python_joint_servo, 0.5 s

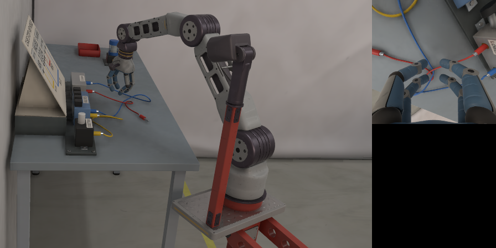R joints -5 37 74 -2 60 -16, 1007 59 932, 16 -1 -99, 92 37 14, 22, tips 19 -19 146, 18 19 146, -18 19 146, -18 -19 146. Torso joints 283. Base. Camera -600 1148 1596, 68 -63 -38, -63 -76 13
arm.servo_j([-0.095, 0.650, 1.286, -0.030, 1.046, -0.274])
arm.gripper.move(0.022)
arm.move_thumb(0.019, -0.019, 0.146)
arm.move_index(0.018, 0.019, 0.146)
arm.move_middle(-0.018, 0.019, 0.146)
arm.move_ring(-0.018, -0.019, 0.146)
torso.move(0.283)
base.move(0.000, 0.000, 0.000)

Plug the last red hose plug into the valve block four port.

arm.servo_j([-0.057, 0.570, 1.449, 0.027, 1.059, -0.990])
arm.gripper.move(0.023)
